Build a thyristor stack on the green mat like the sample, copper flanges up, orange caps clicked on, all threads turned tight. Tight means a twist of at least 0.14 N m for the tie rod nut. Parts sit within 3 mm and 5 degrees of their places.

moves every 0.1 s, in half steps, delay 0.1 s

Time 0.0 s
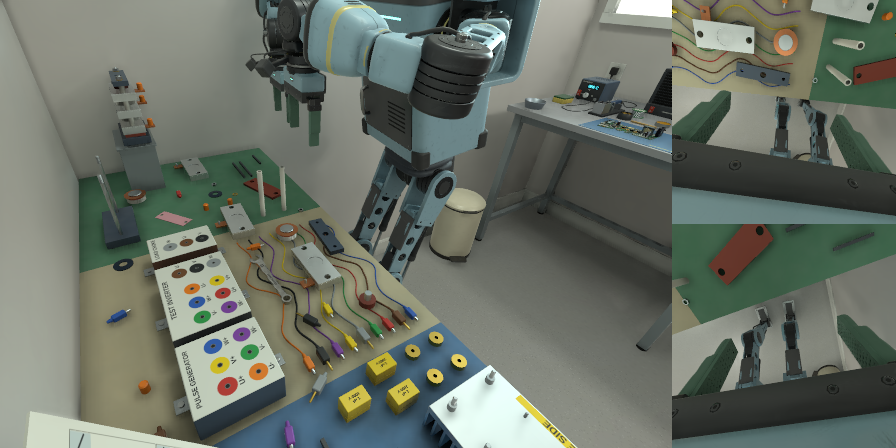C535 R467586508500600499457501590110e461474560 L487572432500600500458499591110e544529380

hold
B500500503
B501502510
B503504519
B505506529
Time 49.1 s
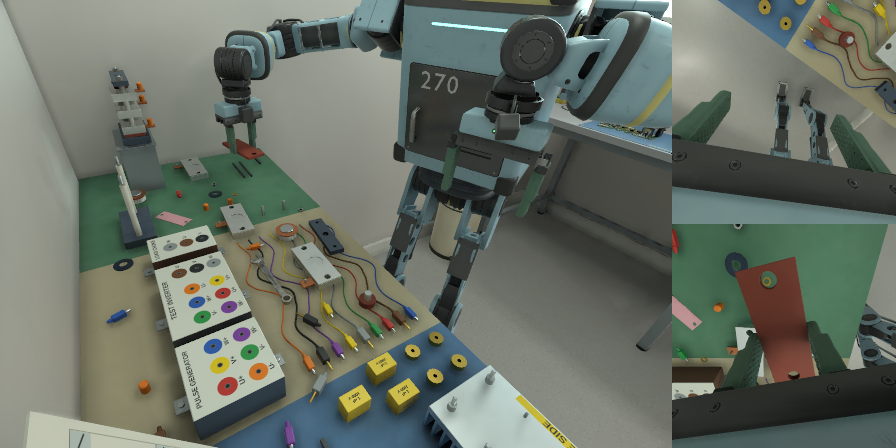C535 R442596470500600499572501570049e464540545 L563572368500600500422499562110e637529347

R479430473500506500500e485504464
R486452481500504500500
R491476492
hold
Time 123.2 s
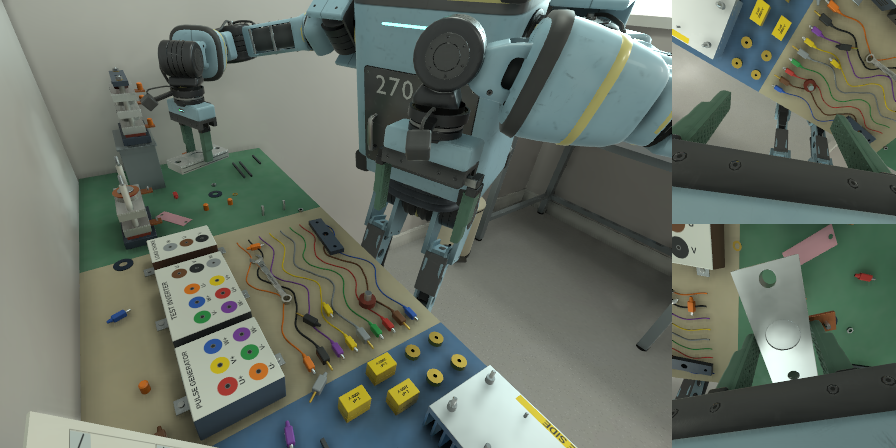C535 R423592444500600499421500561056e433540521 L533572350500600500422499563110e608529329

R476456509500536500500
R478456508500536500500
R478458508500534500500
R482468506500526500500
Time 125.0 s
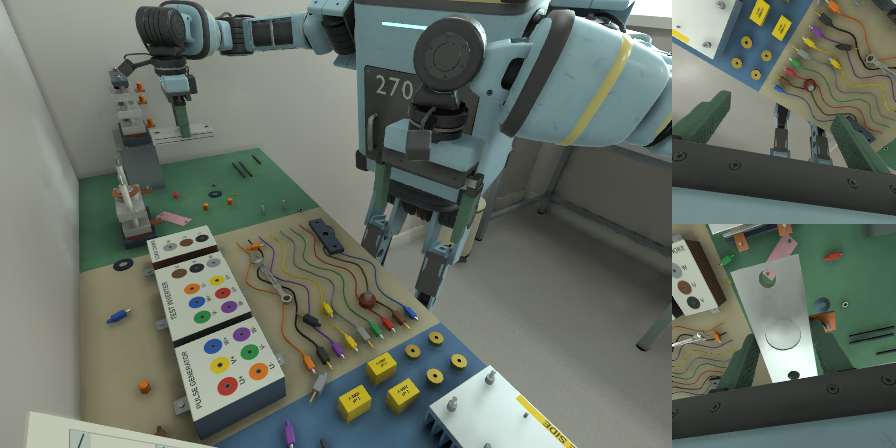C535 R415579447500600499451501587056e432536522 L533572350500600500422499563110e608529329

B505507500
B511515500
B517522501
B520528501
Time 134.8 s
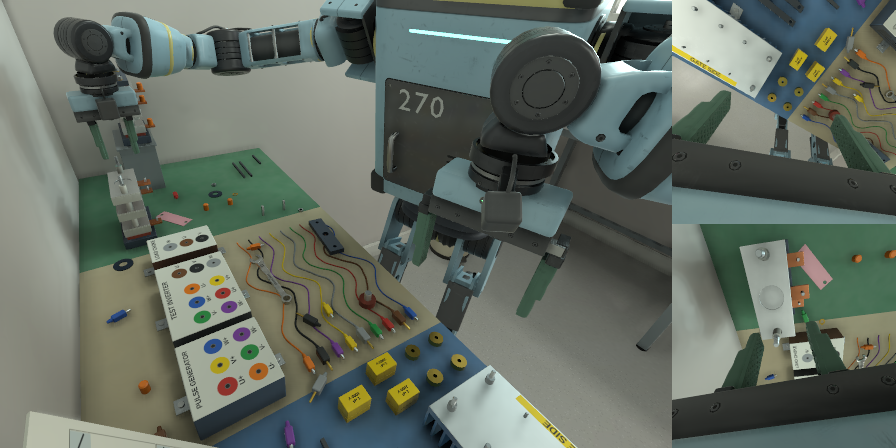C535 R392582420499600499579502561048e438540482 L542572319500600500422499562110e617529298

R598520464500480498500
R598528464500480498500
R598534464500482498500
R598534462498480500500
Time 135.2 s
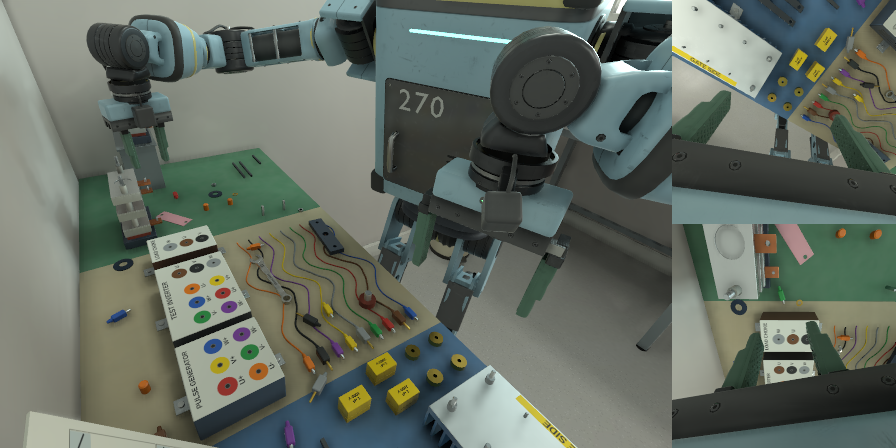C535 R412585413499600499570501572048e439541484 L542572319500600500422499562110e617529298

R598532462498480500500
R598532462500480498500
R596532463500480498500
R596532463500480500500
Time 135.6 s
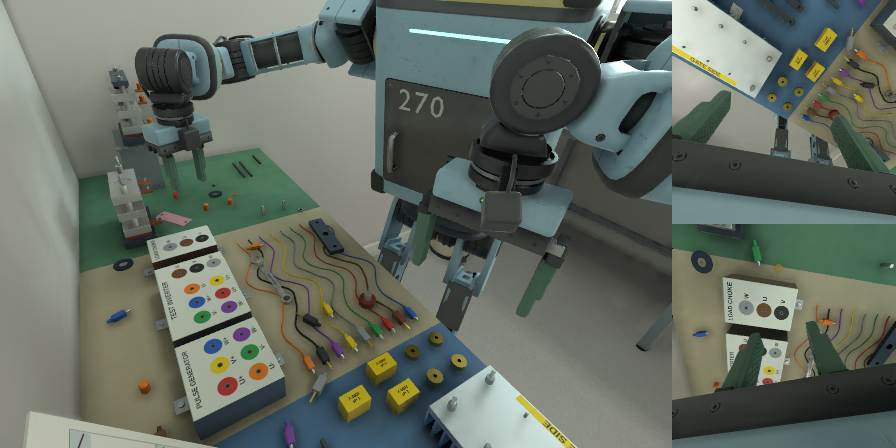C535 R433592404500600499558501581048e440547481 L542572319500600500422499562110e617529298

R598532464500480500500
R598532462500480498500e505538450
R598532462500480498500
R598532464500480500500
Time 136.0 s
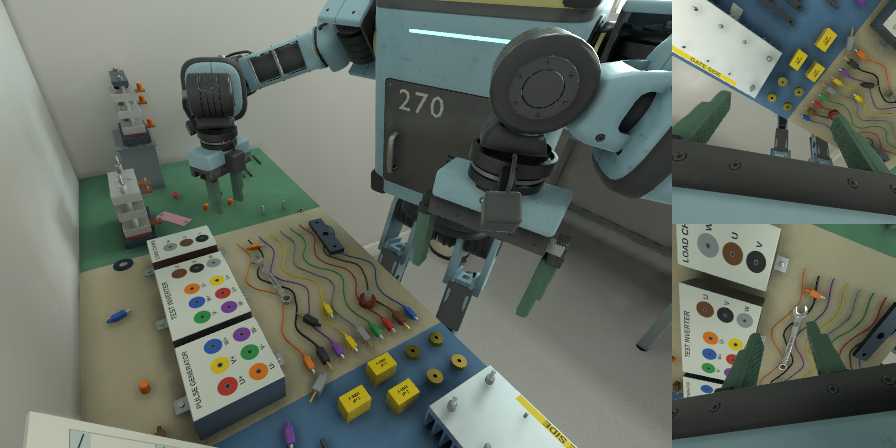C535 R455599396500600499545501589048e440555471 L542572319500600500422499562110e617529298

R598532464500480500500
R596532463500480500500
R596532463500480500500
R596532463498482500500
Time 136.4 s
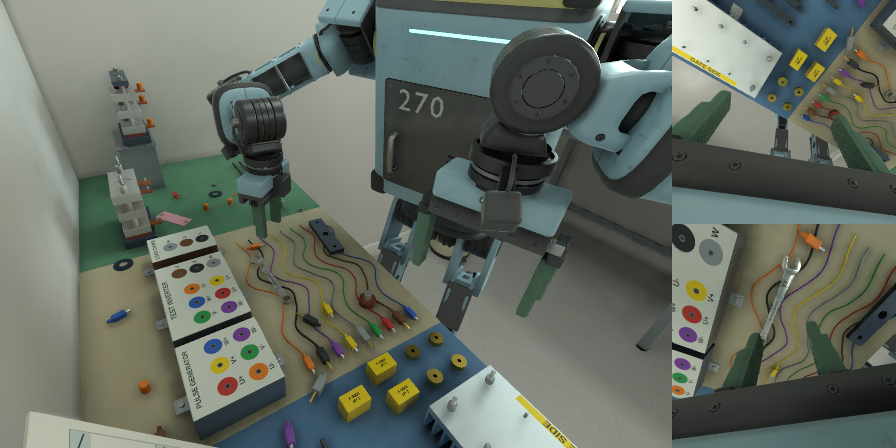C535 R476606388500600499531500595048e445565457 L542572319500600500422500562110e617529298

R598532464500482500500e536536428
R598532464500480500500
R596530461500480500500
R596532463500480498500
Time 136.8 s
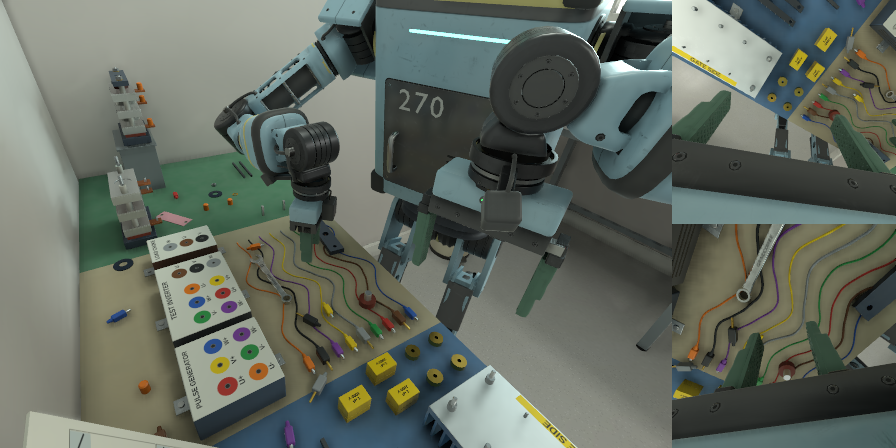C535 R497613379500600499517501599048e453574441 L542572319500600500422500562110e617529298

R593530465498480498500
R589528468498482500500
R569522474500486500500e543510452
R547514481500490500500
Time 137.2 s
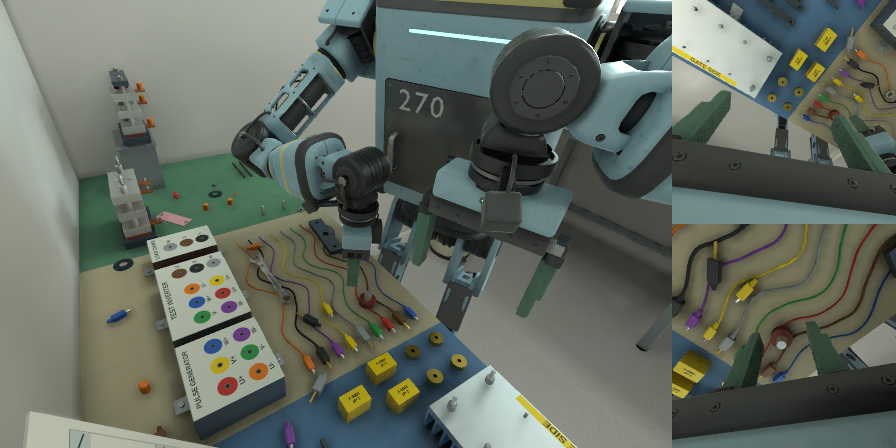C535 R518620372501600499502501600048e465581427 L542572319500600500422500562110e617529298

R522506490
hold
hold
hold
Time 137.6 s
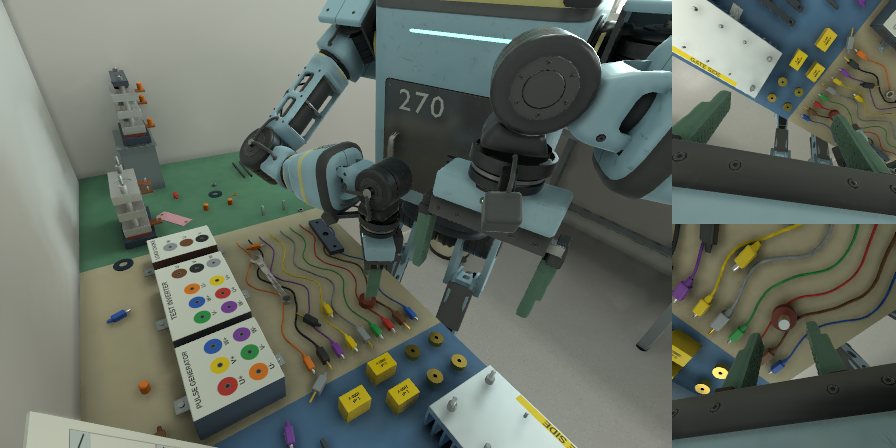C535 R524622369500600500498500600048e470581422 L542572319500600500422499562110e617529298

hold
hold
R500516500
R498534500
R498548502
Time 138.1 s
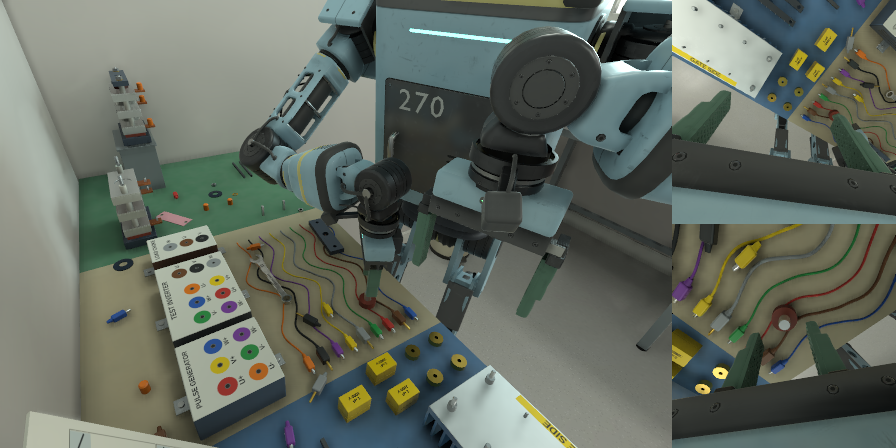C535 R524623369501600499498501600048e470582422 L542572319499600500422499562110e617529298

R500552500
R500540500
R500522500
R500512500
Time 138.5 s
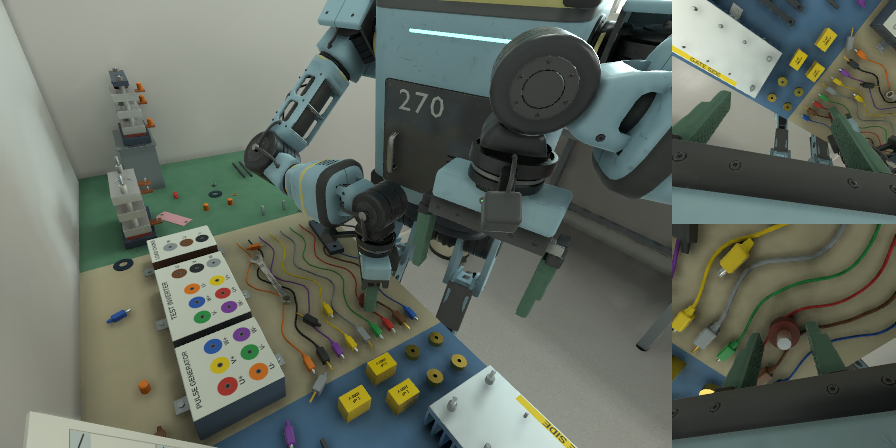C535 R524633369501600500498500600048e471584425 L542572319500600500422499562110e617529298

R500504500
hold
R500498500500500500460
R500500500500500500460
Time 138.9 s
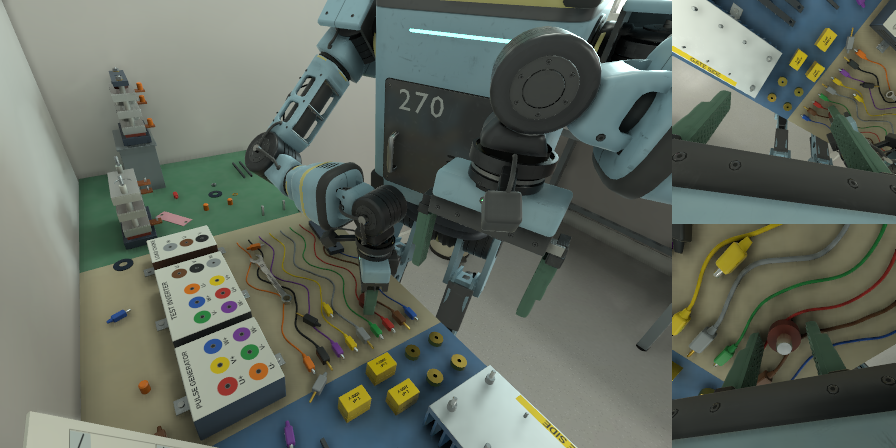C535 R524634369501600499498501600048e471585426 L542572319499600500422499562110e617529298

R500500500500500500460
R500500500500500500467
hold
hold
R493484503
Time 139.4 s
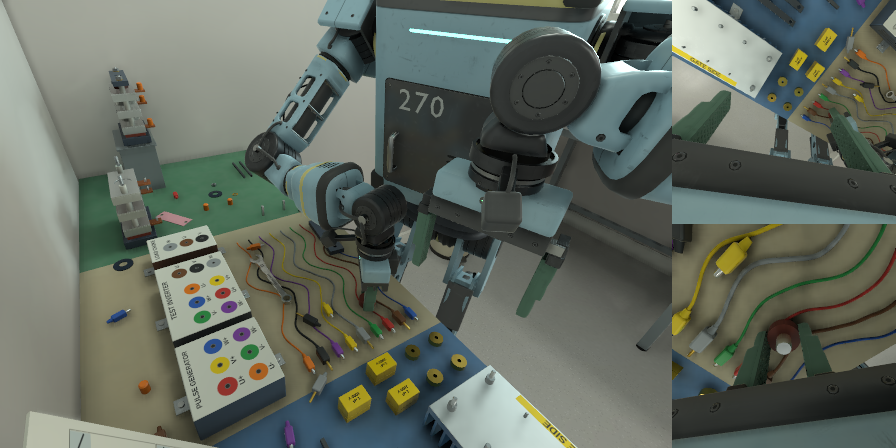C535 R524634369501600499498501600032e471585426 L542572319500600500422499562110e617529298

R480468506
R453458517e455476519
R428454530
R411456534
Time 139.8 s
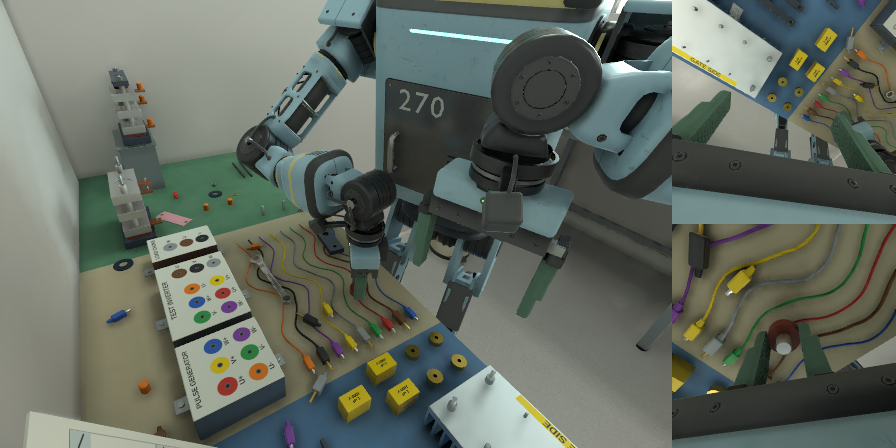C535 R517627372500600499498501600032e466582428 L542572319499600500422499562110e617529298

R405462535
R404464537
R404464537e445452568
R402466536e448448571
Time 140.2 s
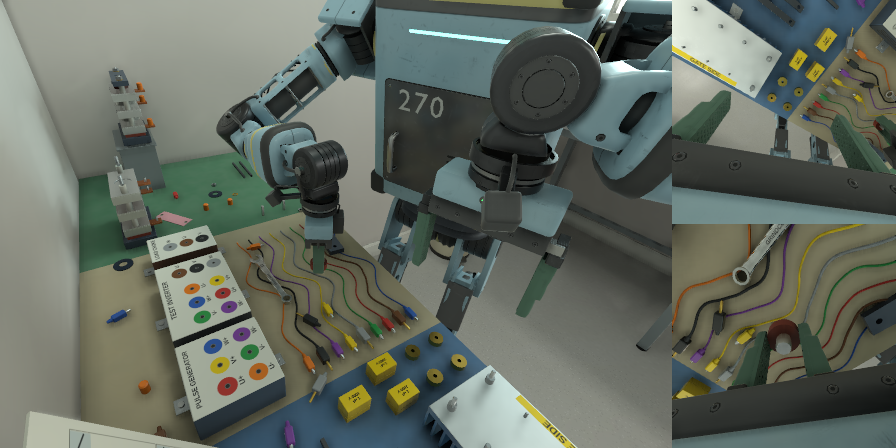C535 R496619380501600499498501600032e453574441 L542572319499600500422499562110e617529298

R402466536e456448572
R404466539
R404464537
R404464537
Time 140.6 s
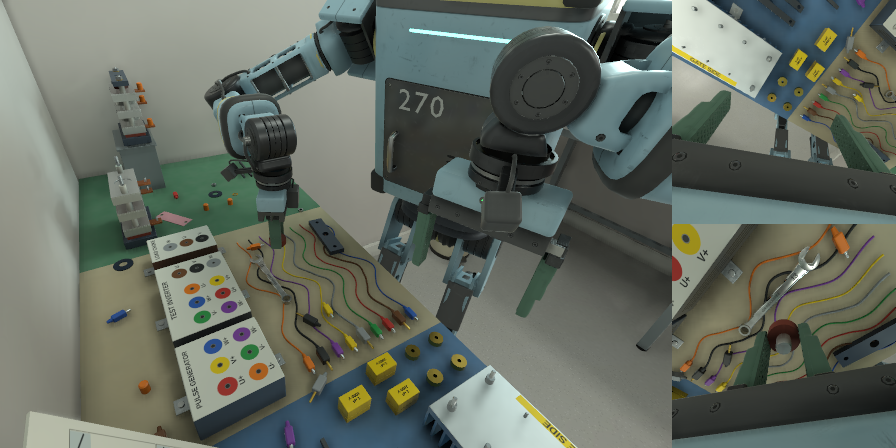C535 R475611388500600499498501600032e443563457 L542572319499600500422499562110e617529298

R404464537
R404466537
R404466537
R402466536
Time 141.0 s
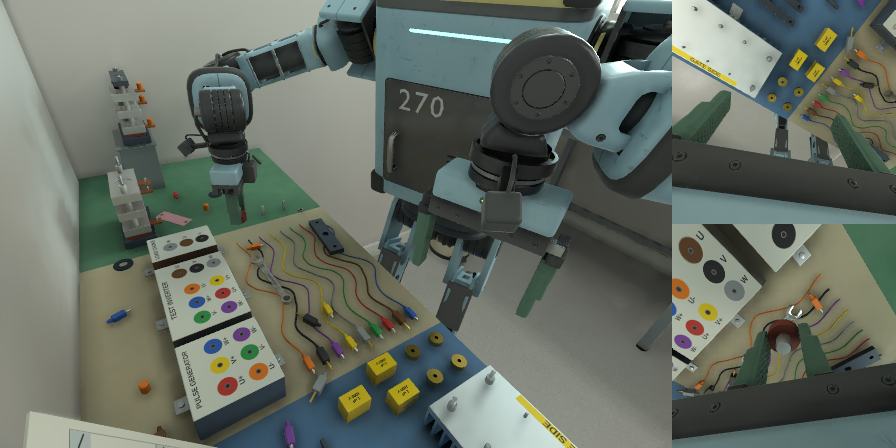C535 R454603397500600499498501600032e439552471 L542572319499600500422499562110e617529298

R402464536
R404464537
R404464537
R404466537
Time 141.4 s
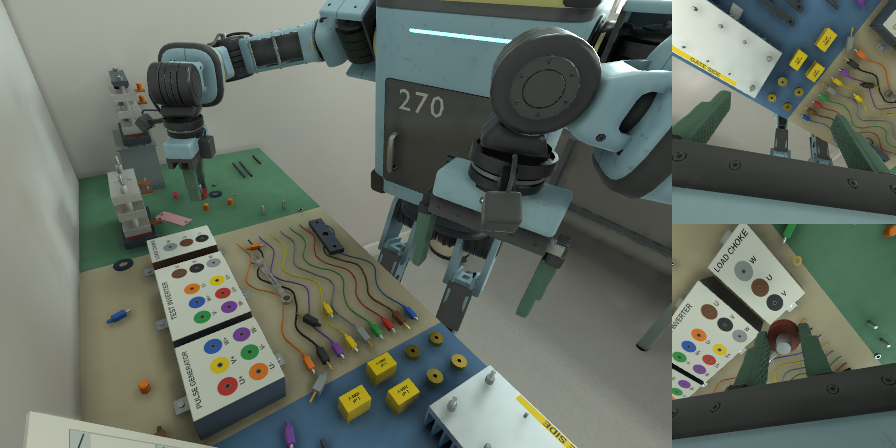C535 R432595405500600499498501600032e439544481 L542572319499600500422499562110e617529298

R404466537
R402466536e497474512
R404464537
R402466536
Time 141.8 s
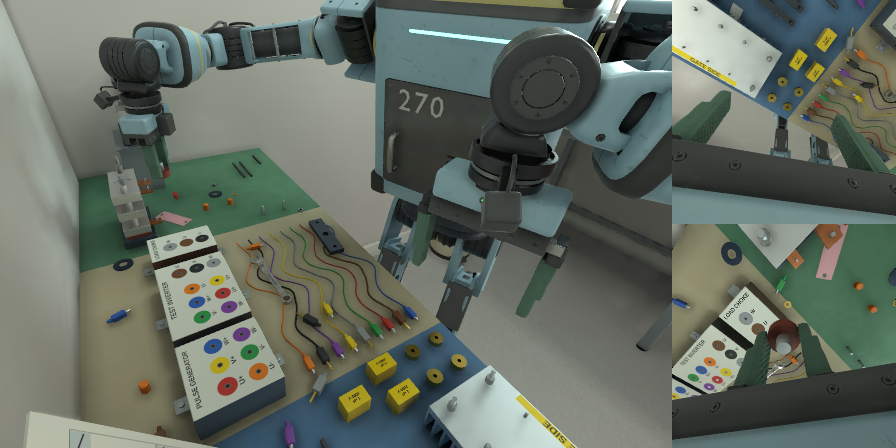C535 R411588413500600499498501600032e439538485 L542572319500600500422499562110e617529298

R404470537
R411488534
R420508530
R440536522
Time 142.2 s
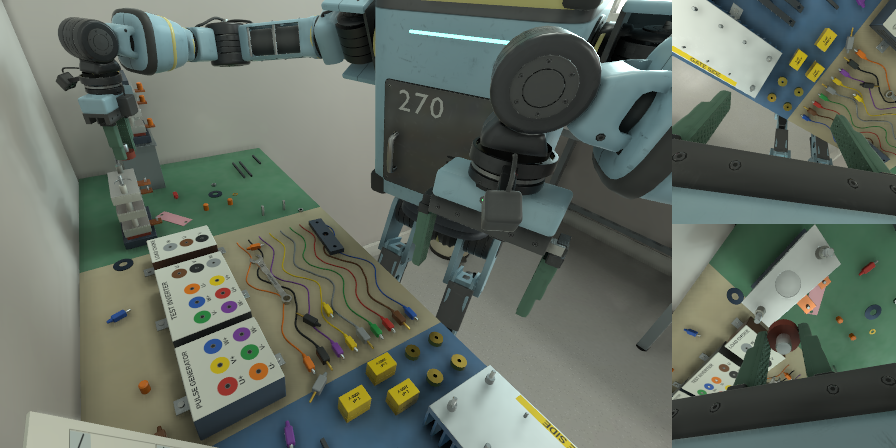C535 R391583421500600499498501600032e438536483 L542572319499600500422499562110e617529298

R463558512
R482560506
R495548503
R500526500
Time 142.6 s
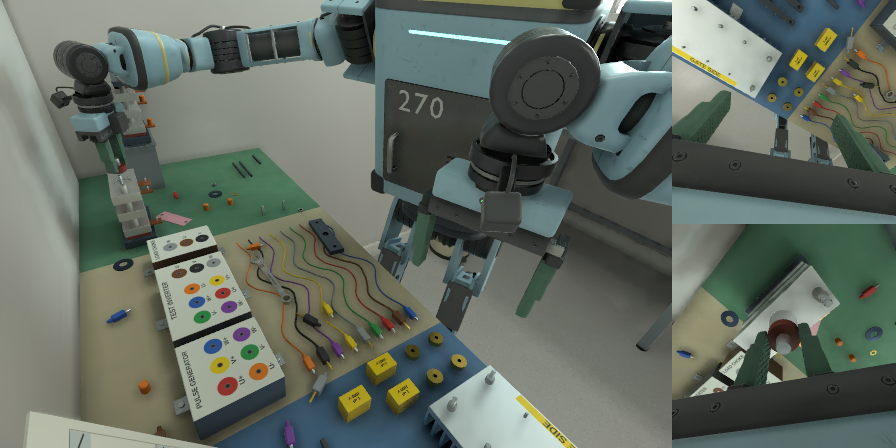C535 R384594424500600499498501600032e437540480 L542572319500600500422499562110e617529298

R502510498
hold
R500500500
R500502500
R500508500500500502500
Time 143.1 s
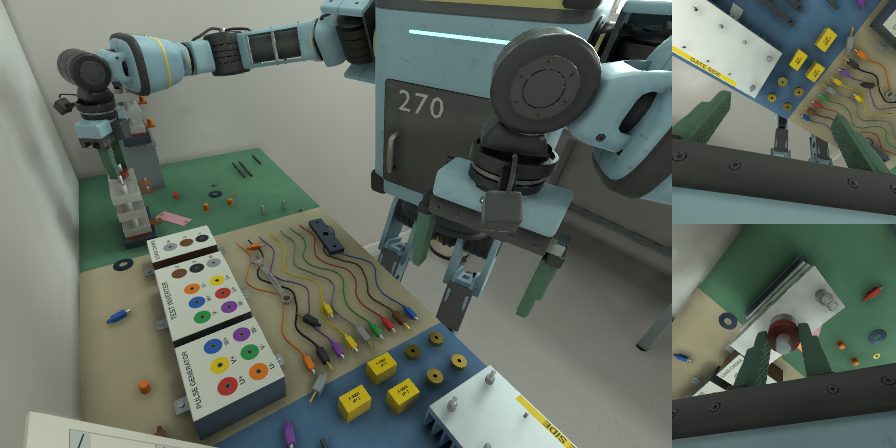C535 R384596424499600499498501600032e438541480 L542572319499600500422499562110e617529298

R502516498499500504500
R502516500499500504500
R500512500
R498510500
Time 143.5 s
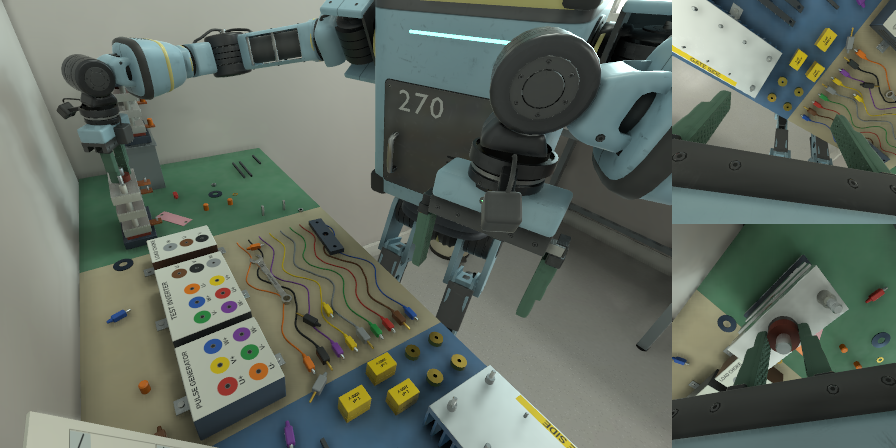C535 R384599424497600499498501600032e438542481 L542572319500600500422499562110e617529298

R500508500
hold
R500502500
hold
hold
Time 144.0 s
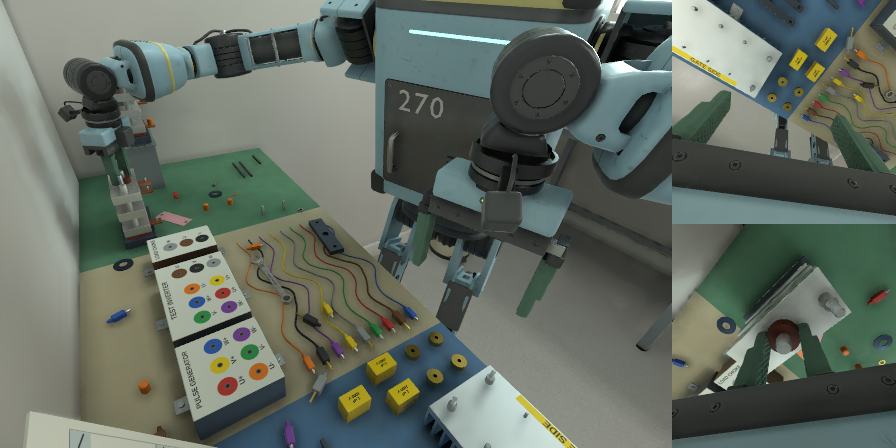C535 R384600424497600499498501600032e438542481 L542572319499600500422499562110e617529298

R500502500500500500512
hold
hold
hold
